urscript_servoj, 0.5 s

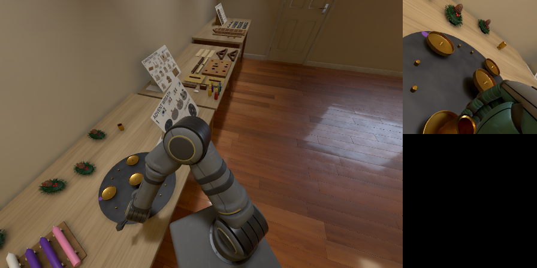R joints -17 37 42 130 73 -47 -44, 321 286 65, 0 1 -100, 99 15 0, 24, tips 14 20 105, 18 57 105, 3 55 105. Torso joints 594. Base. Head -22 48. Camera 12 130 764, 62 -25 -74, -37 -93 0
servoj([-0.2932, 0.6517, 0.7360, 2.2697, 1.2681, -0.8200, -0.7628])
rq_move(179)
set_thumb([0.014, 0.020, 0.105])
set_index([0.018, 0.057, 0.105])
set_middle([0.003, 0.055, 0.105])
set_torso([0.594])
set_base([0.000, 0.000, 0.0000])
set_head([-0.3833, 0.8369])

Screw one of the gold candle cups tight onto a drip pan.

servoj([-0.5043, 0.9493, 0.7273, 1.7006, 2.0815, -1.4382, -0.2861])
rq_move(226)
set_thumb([0.016, 0.032, 0.102])
set_index([0.017, 0.049, 0.103])
set_middle([0.004, 0.052, 0.103])
set_base([0.000, 0.000, 0.0002])
